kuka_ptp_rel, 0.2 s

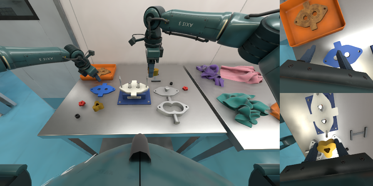R joints 108 15 -98 74 -72 93 -33, 517 -51 186, 0 0 -100, 100 1 0, 52. L joints 107 44 -120 81 -90 55 5, 623 298 77, 42 0 -91, -49 -84 -23, 68. Torso joints 365. Base. Head 0 45. Camera 111 0 436, 71 0 -70, 0 -100 0

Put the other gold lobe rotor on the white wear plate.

R: PTP_REL {A1 -0.62, A2 -6.85, A3 0.52, A4 -6.42, A5 0.32, A6 0.16, A7 0.60}
R: GRIP(42.0)
L: PTP_REL {A1 2.76, A2 1.79, A3 -1.78, A4 6.37, A5 0.73, A6 2.68, A7 -4.50}
